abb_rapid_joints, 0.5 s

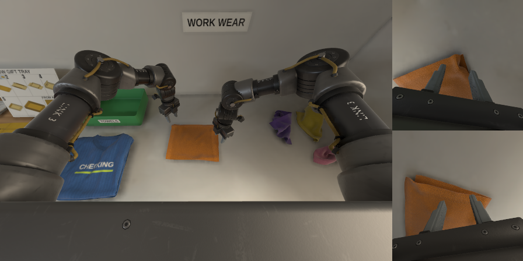R joints 91 15 -119 99 -61 -4 55, 488 -129 95, 0 0 -100, -88 -47 0, 47. L joints 90 5 -125 60 -59 16 20, 624 142 95, 0 0 -100, 78 -63 0, 47. Torso joints 798. Base. Head 0 56. Camera 121 0 702, 56 0 -83, 0 -100 0
T_ROB_R: MoveAbsJ [90.7,14.6,-118.9,98.7,-61.4,-3.7,55.3], vmax, fine, tool0;
T_ROB_R: g_MoveTo 47.5;
T_ROB_L: MoveAbsJ [89.8,5.4,-124.7,60.0,-58.8,16.3,20.3], vmax, fine, tool0;
T_ROB_L: g_MoveTo 47.3;
Set_torso [798.3];
Set_base [0.0,0.0,0.0];
Set_head [-0.1,56.0];

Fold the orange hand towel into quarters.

T_ROB_R: MoveAbsJ [90.9,10.5,-119.5,103.8,-61.1,-5.9,44.3], vmax, fine, tool0;
T_ROB_R: g_MoveTo 50.5;
T_ROB_L: MoveAbsJ [89.9,1.5,-127.0,57.9,-57.5,18.6,5.3], vmax, fine, tool0;
T_ROB_L: g_MoveTo 50.3;
Set_base [-0.2,0.0,0.0];
